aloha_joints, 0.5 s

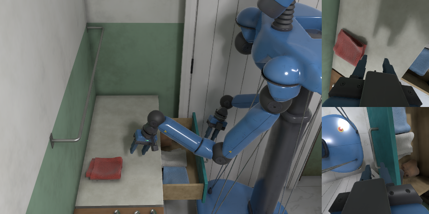R joints 11 -52 131 22 -62 -111, 203 -163 740, 36 27 -89, 93 -1 37, 28. L joints -19 19 99 -3 -96 -61, 586 50 865, 37 -7 -93, -92 -19 -35, 48. Torso joints 626. Base. Camera 543 1187 2014, -4 -79 -62, -100 4 2
[-0.340, 0.324, 1.727, -0.058, -1.669, -1.067, 0.51, 0.192, -0.902, 2.279, 0.390, -1.081, -1.939, 0.30, 0.626, 0.000, 0.000, 0.000]

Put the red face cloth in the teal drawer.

[-0.238, 0.482, 1.488, -0.088, -1.594, -1.347, 0.54, 0.194, -0.902, 2.279, 0.391, -1.082, -1.942, 0.30, 0.626, 0.000, 0.000, 0.000]
